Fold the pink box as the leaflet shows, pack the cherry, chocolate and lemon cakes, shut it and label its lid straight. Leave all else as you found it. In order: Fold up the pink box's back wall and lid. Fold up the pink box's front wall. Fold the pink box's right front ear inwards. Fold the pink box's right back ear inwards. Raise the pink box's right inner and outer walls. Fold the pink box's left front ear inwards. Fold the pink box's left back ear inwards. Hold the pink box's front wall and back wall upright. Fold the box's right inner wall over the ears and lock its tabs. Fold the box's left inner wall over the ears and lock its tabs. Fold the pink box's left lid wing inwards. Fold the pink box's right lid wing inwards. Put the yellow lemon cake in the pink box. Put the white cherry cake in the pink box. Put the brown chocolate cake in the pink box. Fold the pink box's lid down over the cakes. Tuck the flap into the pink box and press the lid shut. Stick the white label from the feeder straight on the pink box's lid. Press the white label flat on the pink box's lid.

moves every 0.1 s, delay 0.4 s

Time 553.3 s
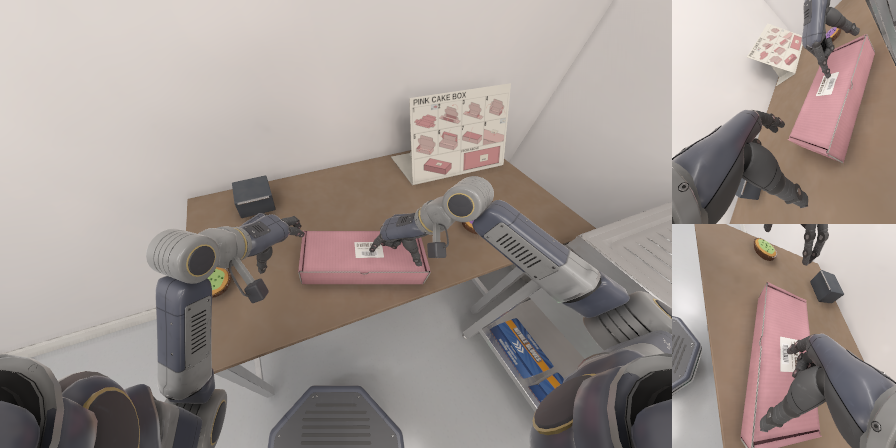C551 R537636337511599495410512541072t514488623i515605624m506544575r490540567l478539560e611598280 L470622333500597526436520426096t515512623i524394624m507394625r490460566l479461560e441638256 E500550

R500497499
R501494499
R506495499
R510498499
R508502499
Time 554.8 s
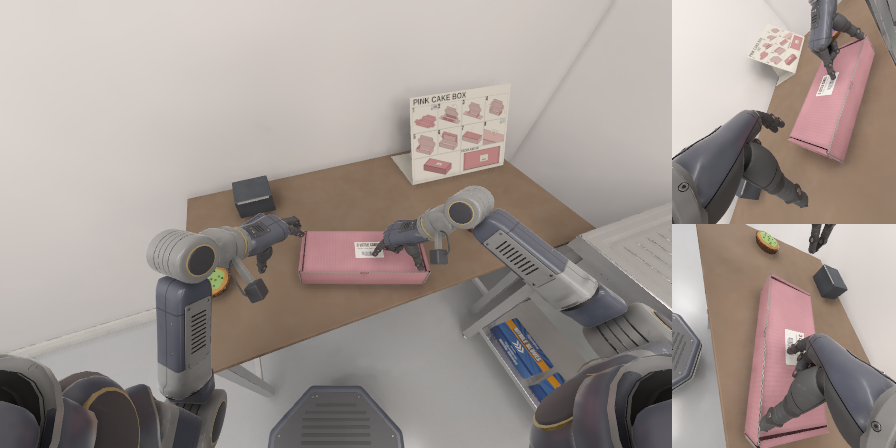C551 R540640338511599495410512541072t514488623i515605624m506544575r490540567l478539560e612601277 L470622333500597526436520426096t515512623i524394624m506394625r490460566l479461560e440638256 E500550

hold
R499496499e502495502
R499493500
R499495507
R499498513
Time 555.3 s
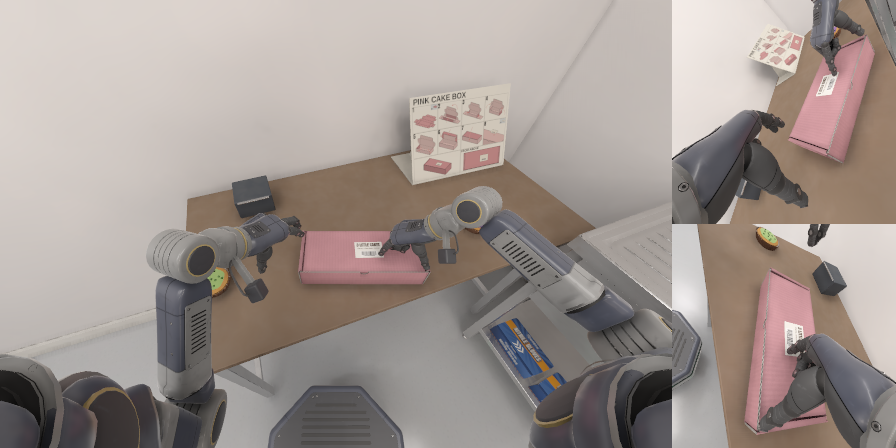C551 R544641338511599495410512541072t514488623i515605624m506544575r490540567l478539560e612601275 L470622333500597526436520426096t515512623i524394624m507394625r490460566l479461560e440638256 E500550

R499499509
hold
L499499498
hold
hold
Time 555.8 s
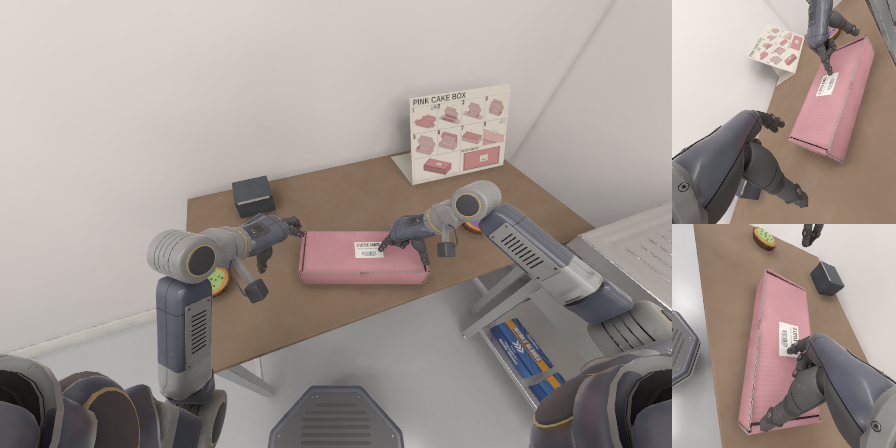C551 R544640342511599495410512541072t515488623i515605624m506544575r490540567l478539560e612599278 L470622333500597526436520426096t515512623i524394624m507394625r490460566l479461560e441638256 E500550

hold
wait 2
R499503499
R499506499
hold
hold
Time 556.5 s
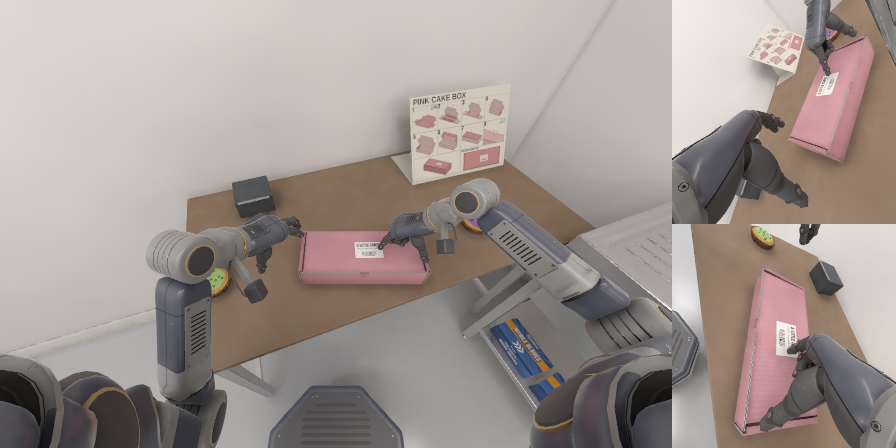C551 R544640342511599495410512541072t515488623i515605624m506544575r490540567l478539560e612599279 L470622333500597526436520426096t515512623i524394624m507394625r490460566l479461560e441638256 E500550

R500497499
R500494501
R499494507
R499497512
R500502509
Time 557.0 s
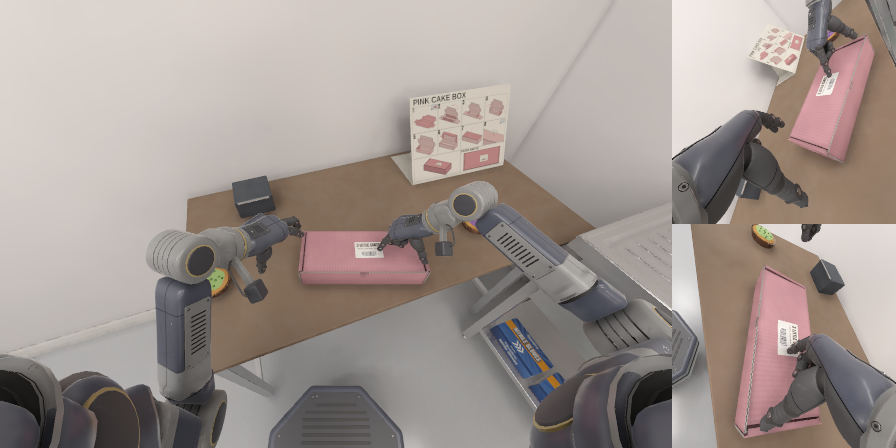C551 R544641342511599495410512541072t515488623i515606624m506544575r490540567l478539560e611600278 L470622333500597526436520426096t515512623i524394624m507394625r490460566l479461560e441638256 E500550

R500506503
hold
hold
R499497498
R498494499
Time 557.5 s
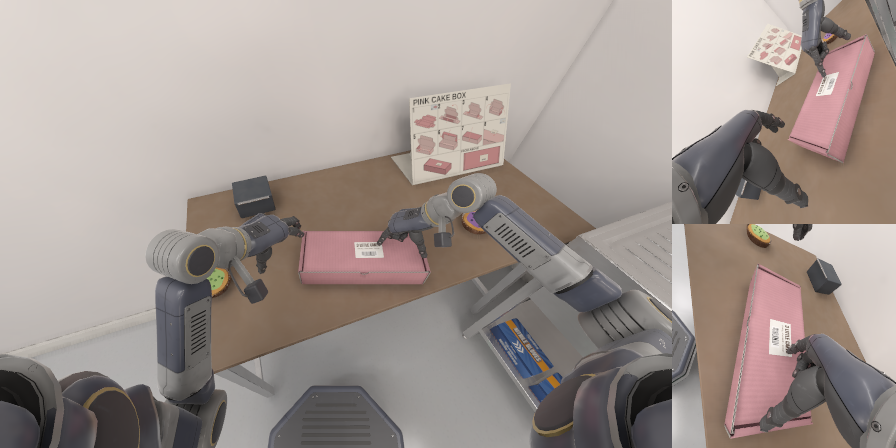C551 R544640346511599495410512541072t515488623i515605624m506544575r490540567l478539560e610599281 L470622333500597526436520426096t515512623i524394624m507394625r490460566l479461560e441638256 E500550

R491495499
R484498499e496497510
R488502499
R496505499
R500504499
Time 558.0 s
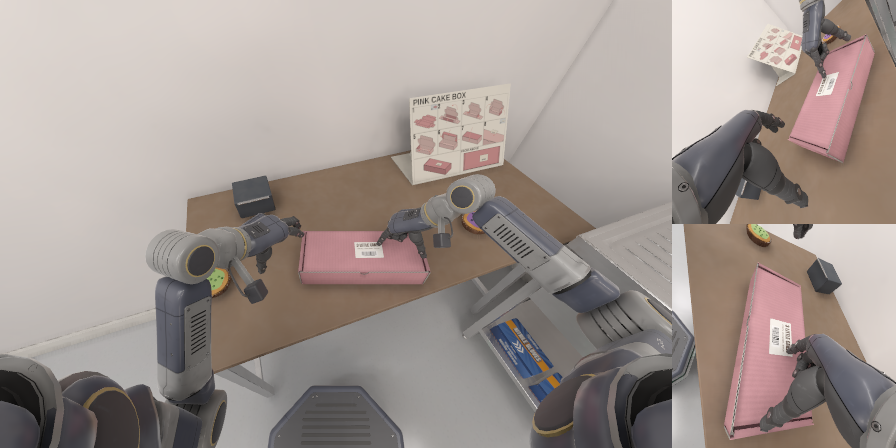C551 R543640346511599495410512541072t515487623i515605624m506544575r490540567l478539560e610599282 L470622333500597526436520426096t515512623i524394624m507394625r490460566l479461560e441638256 E500550

hold
R500497499
R499494498
R499495492
R500498486
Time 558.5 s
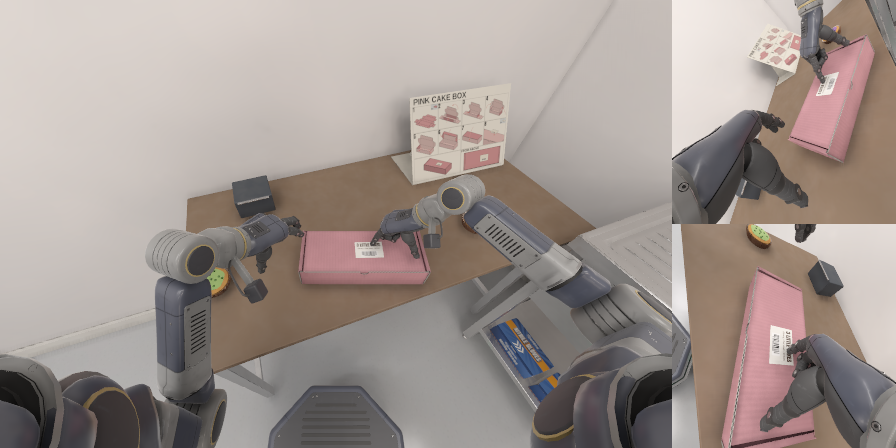C551 R539641346511599495410512541072t515488623i515606624m506544575r490540567l478539560e609599284 L470622333500597526436520426096t515512623i524394624m507394625r490460566l479461560e441638256 E500550

R500503488
R500505495
R499504499
R499501500
R499497499
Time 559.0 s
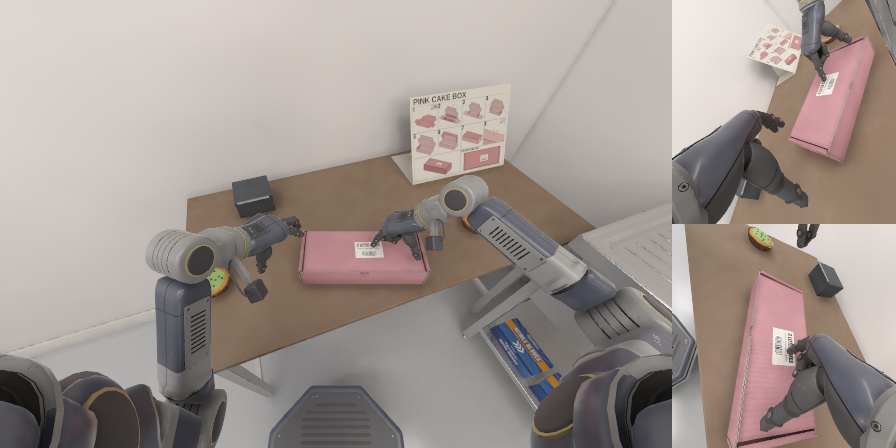C551 R539639343511599495410512541072t515488623i515606624m506544575r490540567l478539560e610599282 L470622333500597526436520426096t515512623i524394624m507394625r490460566l479461560e441638256 E500550

R500494499
R500495499
hold
hold
hold
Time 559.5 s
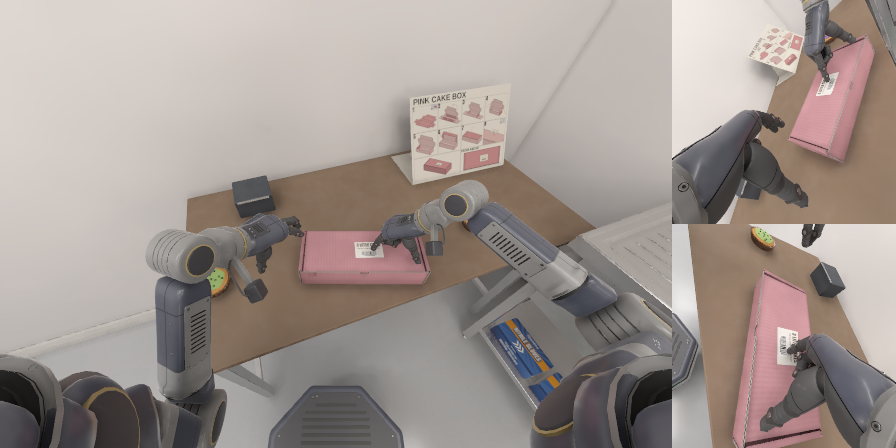C551 R539641342511599495410512541072t515487623i515605624m506544575r490540567l478539560e610600281 L470622333500597526436520426096t515512623i524394624m507394625r490460566l479461560e440638256 E500550

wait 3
R504484499
R510470499e508486501
R523469497502500503500e513487489
R537473496503500505500e516494475
R546476495503500507500e515500468
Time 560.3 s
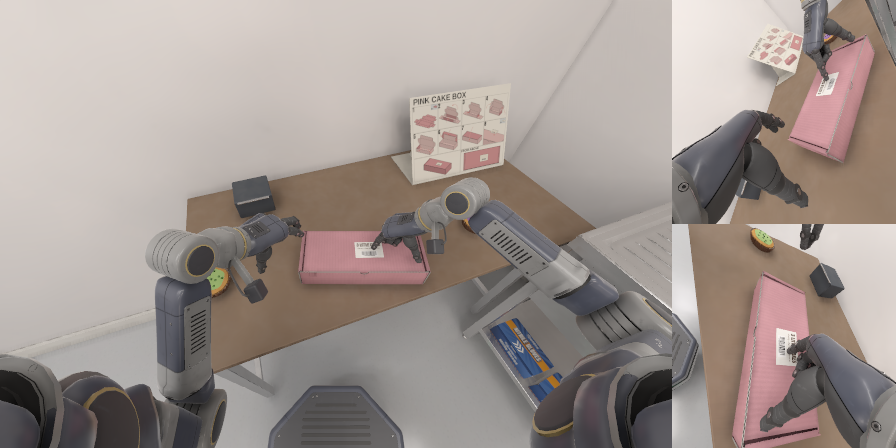C551 R539639342511599495410512541072t515488623i515605624m506544575r490540567l478539560e610599281 L470622333500597526436520426096t515512623i524394624m507394625r490460566l479461560e440638256 E500550

R546480494503500507500e511502470
R529489496502500504500e506502482
hold
R499500500499500500500
hold
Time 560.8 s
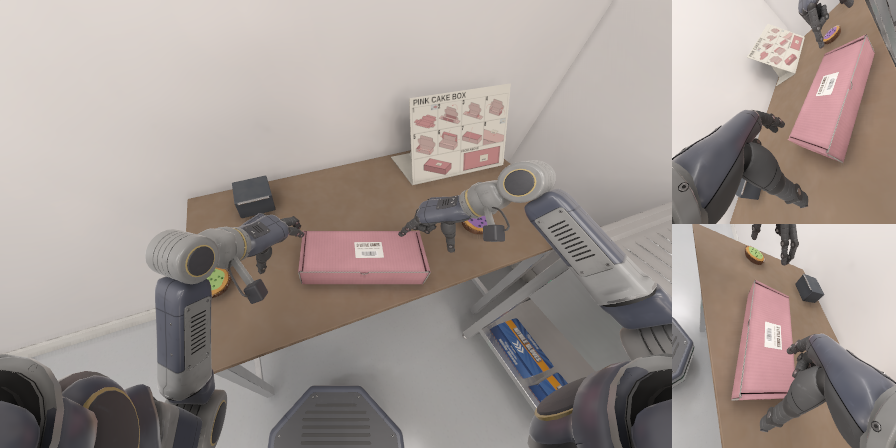C551 R557623341503600499409503542072t515488623i515605624m506544575r490540567l478539560e617595272 L470622333500597526436520426096t515512623i524394624m507394625r490460566l479461560e440638256 E500550

hold
R499499498
hold
hold
hold
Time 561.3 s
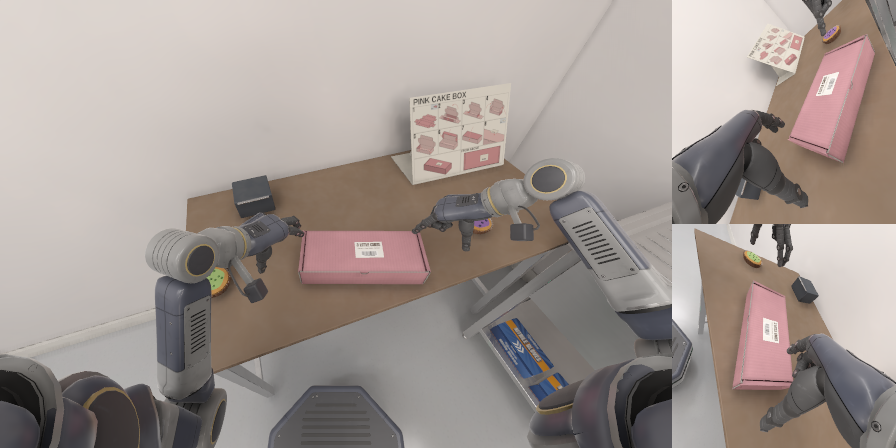C551 R562622341500600500409500542072t515487623i515605624m506544575r490540567l478539560e619596267 L470622333500597526436520426096t515512623i524394624m506394625r490460566l479461560e440638256 E500550

hold
hold
hold
hold
hold
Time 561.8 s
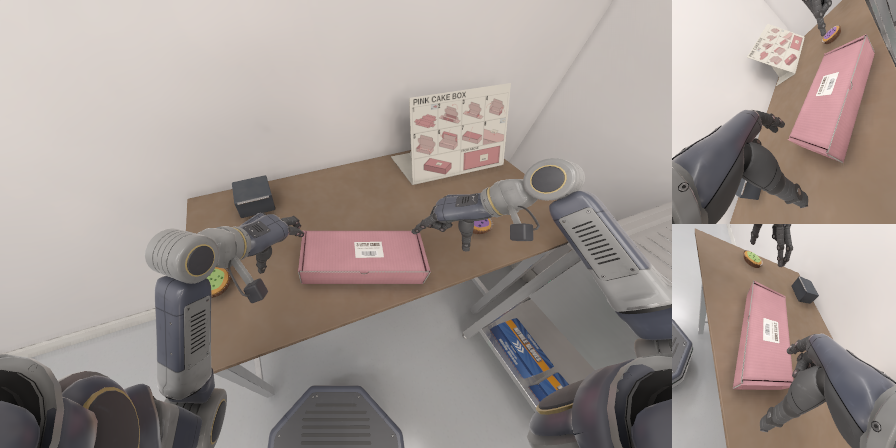C551 R562622340500600500409500542072t515487623i515605624m506544575r490540567l478539560e619596267 L470622333500597526436520426096t515512623i524394624m506394625r490460566l479461560e440638256 E500550

hold
hold
hold
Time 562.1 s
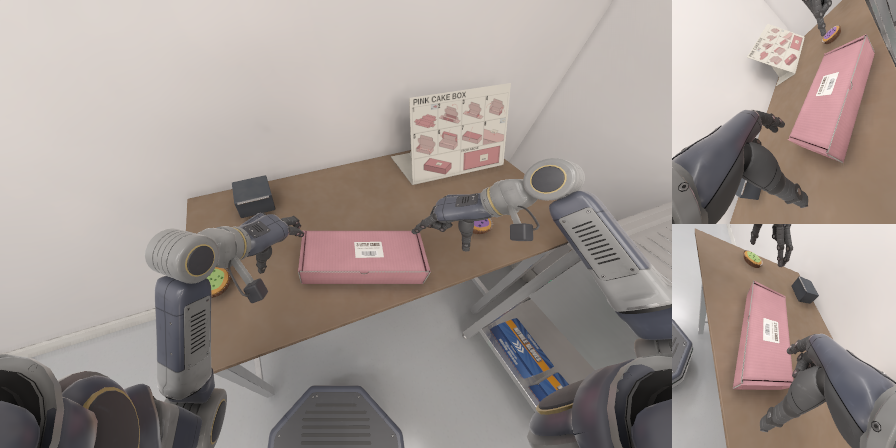C551 R562622340500600500409500542072t515487623i515605624m506544575r490540567l478539560e619596267 L470622333500597526436520426096t515512623i524394624m506394625r490460566l479461560e440638256 E500550

hold
hold
hold
hold
hold
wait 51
done
